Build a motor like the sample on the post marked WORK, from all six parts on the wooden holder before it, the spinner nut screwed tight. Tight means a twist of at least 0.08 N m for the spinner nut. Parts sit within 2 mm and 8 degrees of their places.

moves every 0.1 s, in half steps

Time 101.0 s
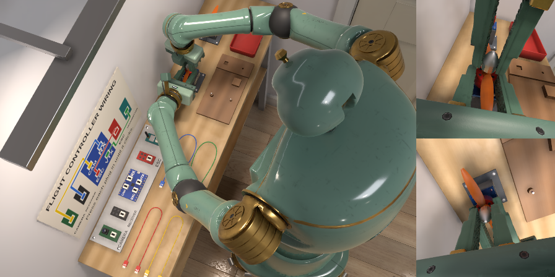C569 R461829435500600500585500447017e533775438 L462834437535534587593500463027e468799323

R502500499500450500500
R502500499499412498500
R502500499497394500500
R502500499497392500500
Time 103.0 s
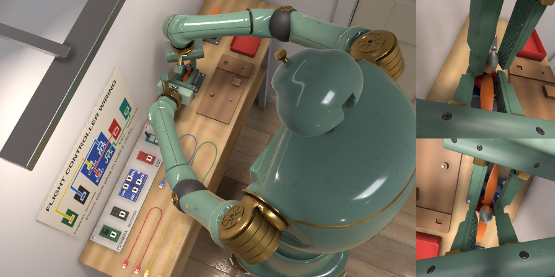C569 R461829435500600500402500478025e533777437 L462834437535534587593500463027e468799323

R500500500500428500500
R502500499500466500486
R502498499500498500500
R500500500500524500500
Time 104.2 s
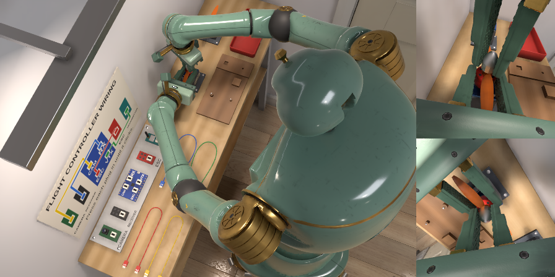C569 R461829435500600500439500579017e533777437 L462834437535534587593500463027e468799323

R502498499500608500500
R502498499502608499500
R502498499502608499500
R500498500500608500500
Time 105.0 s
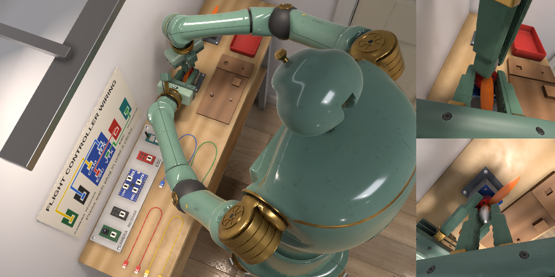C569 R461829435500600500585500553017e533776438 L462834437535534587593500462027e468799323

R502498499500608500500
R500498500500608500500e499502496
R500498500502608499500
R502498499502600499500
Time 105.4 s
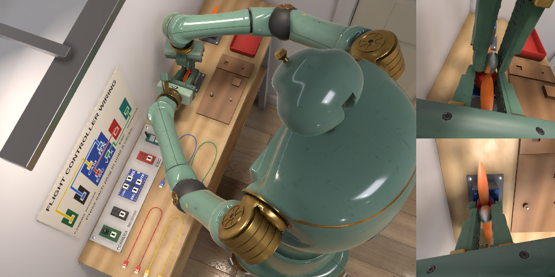C569 R461829435500600500596500472017e533776437 L462834437535534587593500463027e468798323

R502498499501562502500
R502498499500522500500
hold
hold
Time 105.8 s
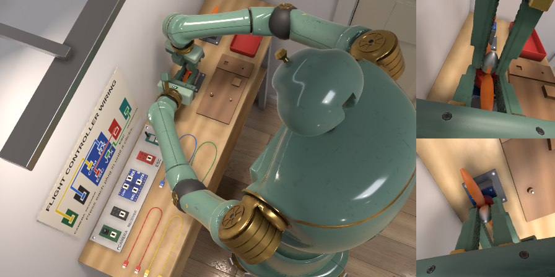C569 R461829435500600500584500446017e533775437 L462834437535534587593500463027e468798323

R500498500500498500514
R500498500500488500508
R500498500500450500500
R502500499498412501500
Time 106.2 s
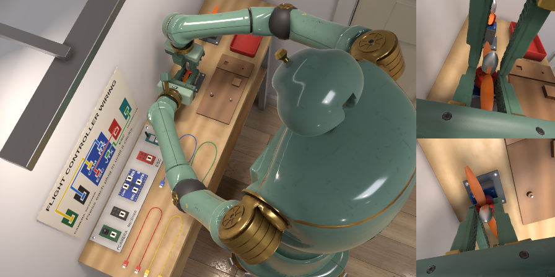C569 R461829435500600500593500462025e533775437 L462834437535534587593500463027e468798323

R502500499498396501500
R500500500500392500500
R500500500499390498500
R500500500499390498500
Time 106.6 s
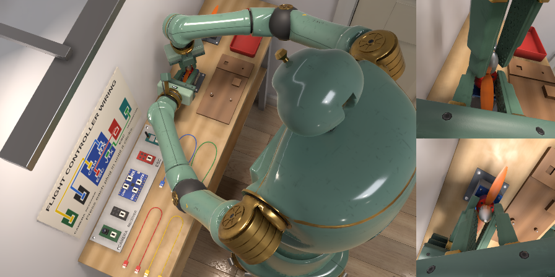C569 R461829435500600500591500542025e533776437 L462834437535534587593500463027e468798323

R500498500498392501500
R500498500498392501500
R500500500500392500500
R502500499500392500500
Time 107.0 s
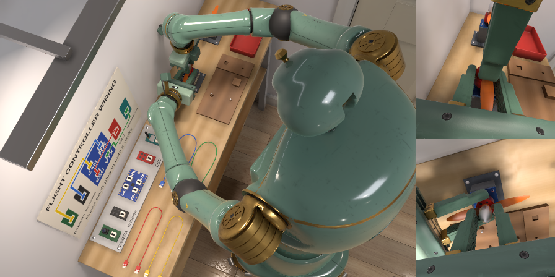C569 R461829435500600500529500596025e533776437 L462834437535534587593500463027e468798323

R502500499499392498500
R500500500499392498500
R500498500498392501500
R500498500498392501500
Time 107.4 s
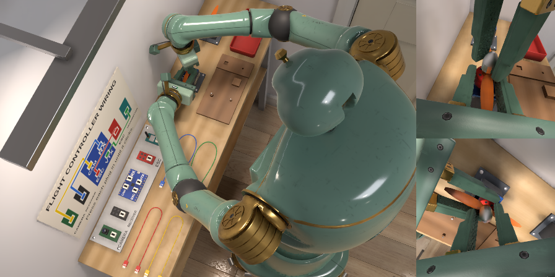C569 R461829435500600500449500586025e533776437 L462834437535534587593500463027e468798323

R500500500500392500500
R500500500500390500500
R502500499498390501500
R502500499497392500500
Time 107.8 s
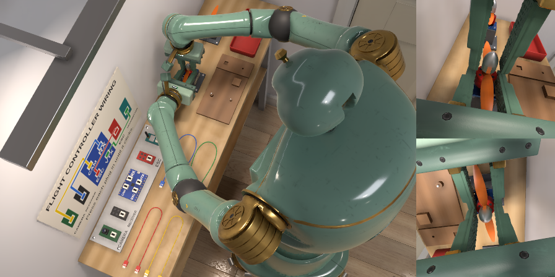C569 R461829435500600500402500519025e533777436 L462834437535534587593500463027e468798323

R500500500500392500500
R500498500500398500500
R503498500500430500500
R500498500498466501486
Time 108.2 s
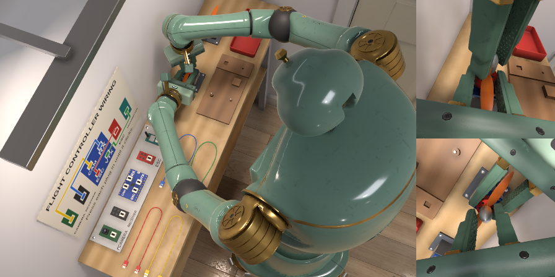C569 R461829435500600500413500450025e533777436 L462834437535534587593500463027e468798323

R500500500500496500500
R500500500500522500500
R500500500500560500500
R500500500500594500500
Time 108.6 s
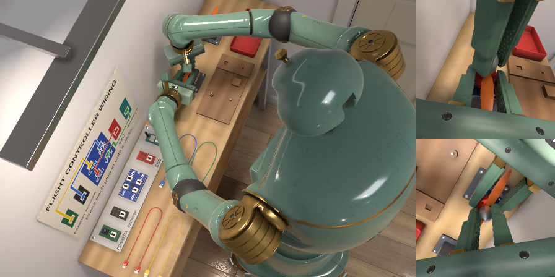C569 R461829435500600500406500467017e533777436 L462834437535534587593500463027e468798323

R500500500502606499492
R500500500502608499500
R502500499503610500500
R502500499503610500500
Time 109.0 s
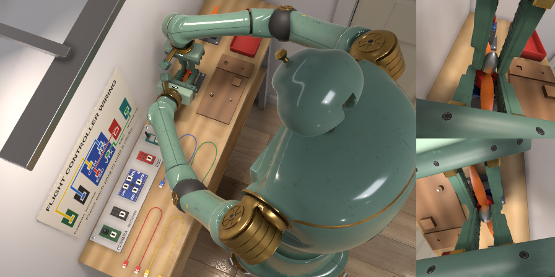C569 R461829435500600500412500547017e533776437 L462834437535534587593500463027e468798323

R502500499500608500500e500504497
R500500500500608500500
R500500500502608499500
R502500499502608499500
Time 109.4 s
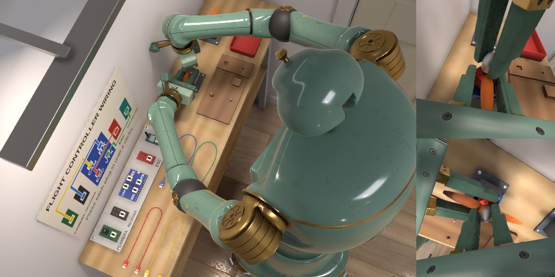C569 R461829435500600500476500597017e533776436 L462834437535534587593500463027e468798323

R502500499500608500500
R502500499500608500500
R502500499500610500500
R500500500502608499500
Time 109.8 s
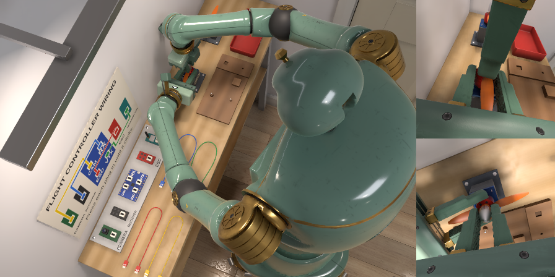C569 R461829435500600500556500583017e533776437 L462834437535534587593501463027e468798323

R500500500502608499500
R500500500501608502500
R502498499501608502500
R502498499502608499500
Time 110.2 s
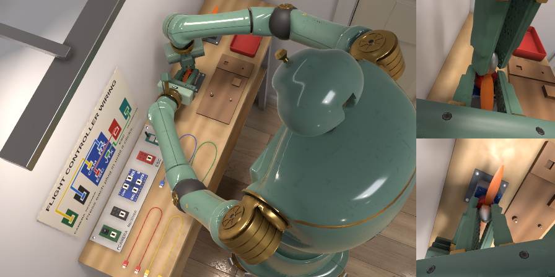C569 R461829435500600500599500514017e533775437 L462834437535534587593500462027e468798323

R500500500502610499500
R500498500501602502500
R500498500501562502500
hold
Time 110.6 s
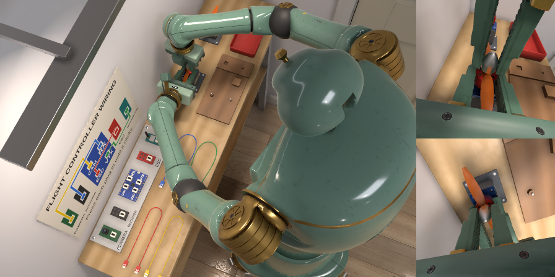C569 R461829435500600500585500448017e533775438 L462834437535534587593500463027e468798323

hold
R502498499500500500500
hold
R502498499500500500515
R502500499500498500508
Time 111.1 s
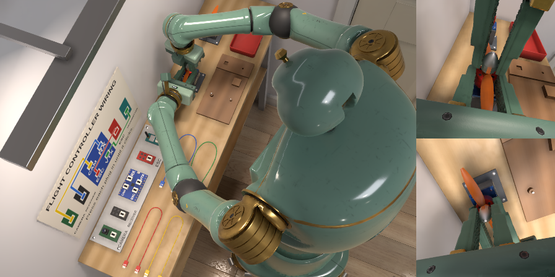C569 R461829435500600500585500447025e533775438 L462834437535534587593500463027e468798323

R500500500500488500500
R500500500499450498500
R500498500499412498500
R500498500498396501500
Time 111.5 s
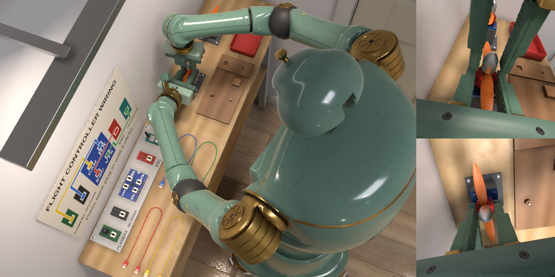C569 R461829435500600500598500481025e533775438 L462834437535534587593500463027e468798323

R502500499498392501500
R502500499500392500500
R500498500500392500500
R500498500497390500500
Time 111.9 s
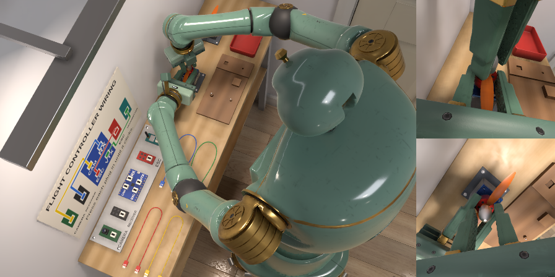C569 R461829435500600500586500551025e533775437 L462834437535534587593500463027e468798323

R500500500497392500500
R500500500500392500500
R500500500500392500500
R502500499500392500500
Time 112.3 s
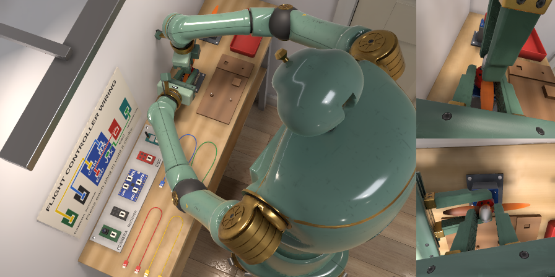C569 R461829435500600500509500600025e533776437 L462834437535534587593500463027e468798323

R502500499498392501500
R500500500498392501500
R500500500500392500500
R500500500500392500500
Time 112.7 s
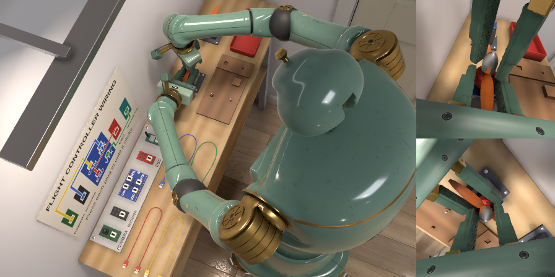C569 R461829435500600500432500573025e533776437 L462834437535534587593500463027e468798323

R500498500499392498500
R500498500499392498500
R500500500498390501500
R502500499498390501500
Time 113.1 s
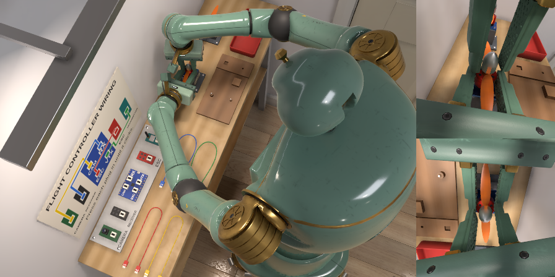C569 R461829435500600500400500498025e533776436 L462834437535534587593500463027e468798323

R502500499498398501500
R500500500498430501500
R500500500500468500486
R500500500500498500500
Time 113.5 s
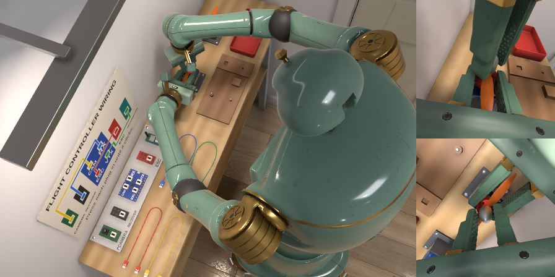C569 R461829435500600500415500447017e533777436 L462834437535534587593500463027e468798323

R500498500500524500500
R502498499502562499500
R502498499503594500492e500506497
R500498500501606502500
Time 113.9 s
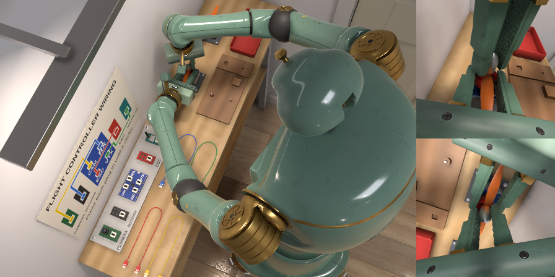C569 R461829435500600500401500488017e533777436 L462834437535534587593500463027e468798323

R500498500500608500500
R500498500502608499500
R502498499502608499500
R502498499500608500500
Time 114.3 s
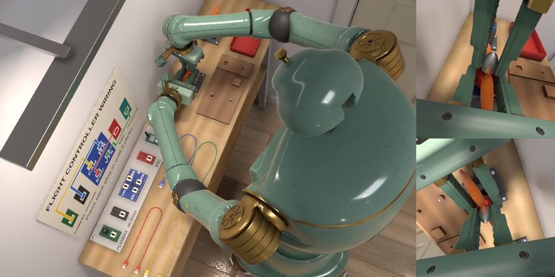C569 R461829435500600500424500565017e533777436 L462834437535534587593500463027e468798323

R502498499500608500500
R500498500502608499500
R500498500502608499500
R502498499502608499500
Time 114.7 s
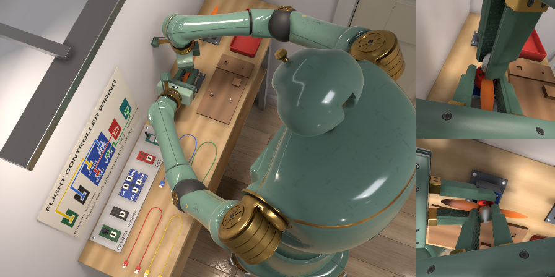C569 R461829435500600500487500599017e533776437 L462834437535534587593500463027e468798323

R502498499501608502500
R502498499501608502500
R502498499502608499500
R500498500502608499500
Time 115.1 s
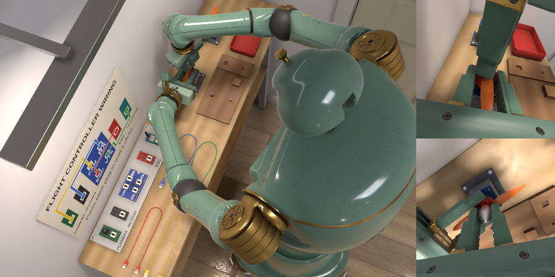C569 R461829435500600500573500569017e533776437 L462834437535534587593500462027e468798323

R500498500502608499500
R502498499500608500500
R502498499501610502500
R500498500503608500500
